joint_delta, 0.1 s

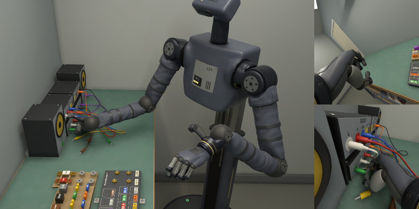R joints 15 16 3 73 139 90 -50, 487 -537 12, 32 -45 -83, -63 -76 17, 0, tips 18 39 104, 19 54 108, 6 44 70, -10 40 62, -21 40 56. L joints 2 27 -2 134 8 -62 23, 528 259 264, 58 0 -82, -82 0 -58, 9, tips 18 -30 106, 18 -65 108, 7 -43 74, -10 -40 66, -21 -39 59. Torso joints 833. Base. Camera 1036 760 929, -57 -66 -48, -76 64 2

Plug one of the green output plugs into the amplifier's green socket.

R512502500483500492501500t501512494i503485490m500500497r500500497l500500499 L502499498498499500500500t500500500i500500500m500500500r500500499l500500500 B500500500
